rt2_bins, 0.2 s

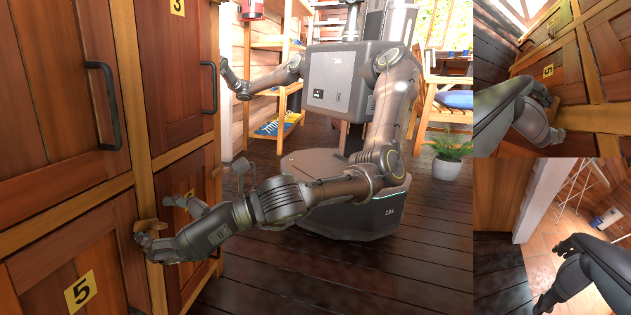R 567 -451 510, 0 0 -100, 100 0 0, 114, tips 18 -13 147, 25 124 148, 5 125 149, -15 125 145, -33 123 122. L 904 432 442, 54 -84 -9, -71 -51 49, 64, tips 18 -17 148, 22 -101 149, 5 -95 149, -15 -96 145, -32 -98 130. Camera 939 916 737, -37 -87 -34, -92 39 0

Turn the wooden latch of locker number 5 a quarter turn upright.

0 128 128 128 128 128 128 0 128 128 128 128 128 128 128 128 128 128 128 128 128 128 128 123 123 133 145 110 127 146 128 128 128 128 130 128 128 128 128 128 128 128 128 128 128
